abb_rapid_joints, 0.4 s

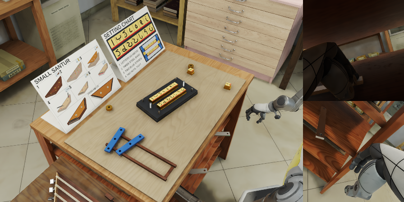R joints 32 103 -95 128 -34 -30 124, 393 -429 506, 9 1 -100, 99 8 9, 41, tips 14 23 134, 26 79 135, 7 80 135, -11 43 71. L joints 29 12 -7 61 4 -6 32, 847 266 480, 68 -29 -67, -73 -19 -66, 0, tips 22 -48 87, 19 -50 134, 7 -47 81, -11 -43 72. Torso joints 397. Base. Camera 222 919 1843, 41 -59 -70, -82 -57 0
T_ROB_R: MoveAbsJ [31.8,102.9,-94.7,128.2,-33.7,-30.4,124.0], vmax, fine, tool0;
T_ROB_R: g_MoveTo 40.5;
T_ROB_R: Set_thumb [13.9,22.5,134.3];
T_ROB_R: Set_index [25.7,79.0,135.3];
T_ROB_R: Set_middle [7.3,79.5,135.2];
T_ROB_R: Set_ring [-10.7,43.1,71.2];
T_ROB_L: MoveAbsJ [28.9,11.9,-6.6,61.1,3.9,-6.1,31.9], vmax, fine, tool0;
T_ROB_L: g_MoveTo 0.0;
T_ROB_L: Set_thumb [22.5,-47.6,86.7];
T_ROB_L: Set_index [18.8,-50.1,134.0];
T_ROB_L: Set_middle [6.7,-47.2,80.6];
T_ROB_L: Set_ring [-10.6,-43.2,71.8];
Set_torso [396.6];
Set_base [0.0,0.0,0.0];

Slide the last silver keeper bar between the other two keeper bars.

T_ROB_R: MoveAbsJ [31.9,102.9,-94.7,128.2,-33.6,-30.4,123.9], vmax, fine, tool0;
T_ROB_R: Set_thumb [13.8,22.9,134.0];
T_ROB_R: Set_index [25.6,79.2,135.2];
T_ROB_R: Set_middle [7.2,78.8,135.2];
T_ROB_R: Set_ring [-10.8,43.3,70.9];
T_ROB_L: MoveAbsJ [29.1,12.6,-7.7,60.0,4.6,-5.5,31.8], vmax, fine, tool0;
T_ROB_L: Set_thumb [22.4,-48.2,87.2];
T_ROB_L: Set_index [18.6,-52.1,134.3];
T_ROB_L: Set_middle [6.8,-47.2,80.5];
T_ROB_L: Set_ring [-10.6,-43.2,71.7];
Set_base [-0.1,-0.1,0.0];
